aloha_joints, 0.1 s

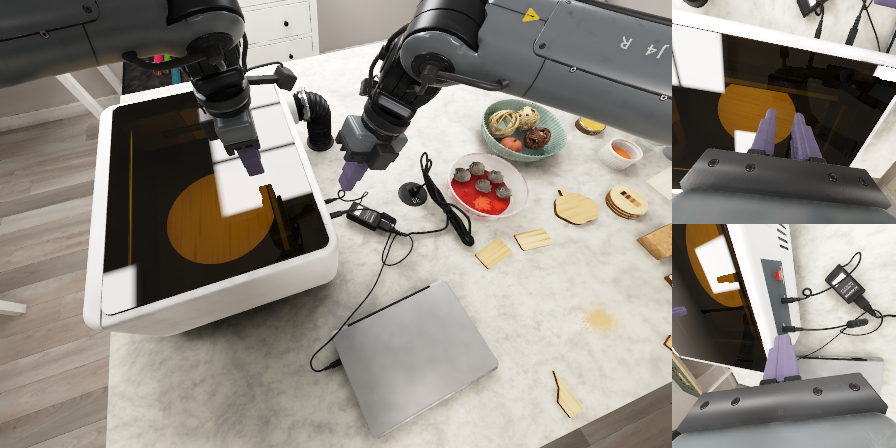R joints 117 23 -107 88 -65 40 -34, 509 -30 259, -13 37 -92, 28 -88 -39, 0. L joints 133 16 -126 86 -72 42 -100, 540 139 282, 0 0 -100, -96 -29 0, 24. Torso joints 600. Base. Camera 223 -2 653, 45 -1 -89, -3 -100 0
[2.315, 0.282, -2.206, 1.494, -1.251, 0.732, -1.751, 0.26, 2.048, 0.398, -1.860, 1.539, -1.135, 0.703, -0.594, 0.00, 0.600, 0.000, 0.000, 0.000]

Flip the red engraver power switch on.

[2.315, 0.282, -2.206, 1.494, -1.250, 0.732, -1.752, 0.26, 1.986, 0.326, -1.912, 1.405, -1.099, 0.691, -0.655, 0.00, 0.600, 0.000, 0.000, 0.000]
